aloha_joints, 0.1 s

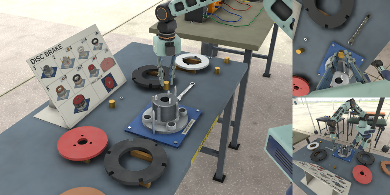R joints -18 55 18 65 -17 63 37, 590 298 119, 0 0 -100, 0 -100 0, 24. Torso joints 396. Base. Camera -495 655 758, 82 -20 -53, -26 -97 -3
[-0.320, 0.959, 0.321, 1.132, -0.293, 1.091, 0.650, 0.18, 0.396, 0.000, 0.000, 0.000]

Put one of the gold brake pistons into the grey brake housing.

[-0.384, 0.976, 0.323, 1.107, -0.292, 1.099, 0.698, 0.11, 0.395, 0.000, 0.000, 0.000]
